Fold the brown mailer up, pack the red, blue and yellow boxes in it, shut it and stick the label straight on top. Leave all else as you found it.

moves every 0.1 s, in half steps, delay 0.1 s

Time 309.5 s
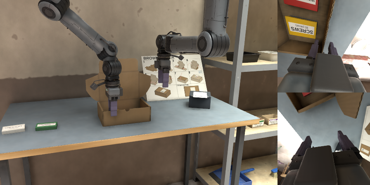C515 R533577568500600500486500599091e569519486 L471604528500600500530500405037e419484509

R485406514500486500500e490500525
R477420523501486498500e480500537
R461436536500488500500e469496554
R447448549498488499500
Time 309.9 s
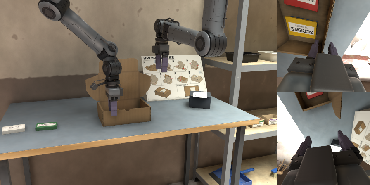C515 R529558572500600500476500597091e568519491 L472604528500600500530500405037e419484509

R438452559498486499500
R432458560500486500500
R429464551500488500500
R425474536500488500500
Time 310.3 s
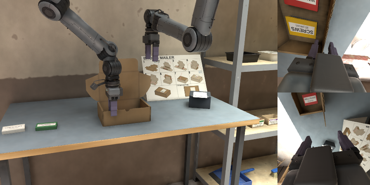C515 R516547584500600500466500594091e558516507 L471604528499600500530500405037e419484509

R417484519502488501500
R407494502502488501500
R400500495500486500500
R407502495500488500500
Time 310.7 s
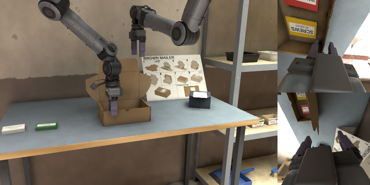C515 R497543589500600500458500591091e548511517 L472604528499600500530500405037e419484509

R427500494502490501500
R455500496501494503500
R482500498
R496500499
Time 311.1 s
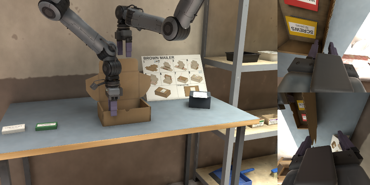C515 R481543587500600500451500587091e539506521 L471604528499600500530500405037e419484509

R500500500
hold
Le493508488
Le485528468
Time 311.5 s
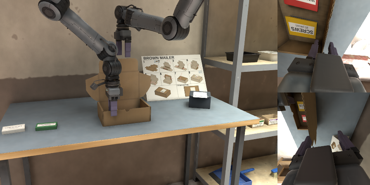C515 R481543587500600500451500587091e539506521 L471604528500600500530500405037e419484509

Le482540452
Le487544445
Le492544444
Le496544442
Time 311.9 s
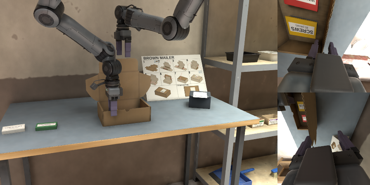C515 R481543587500600500451500587091e539506521 L472604528500600500530500405037e416492500

L501502498e503542442
Le508538442
Le512538443
L500500500e515536442
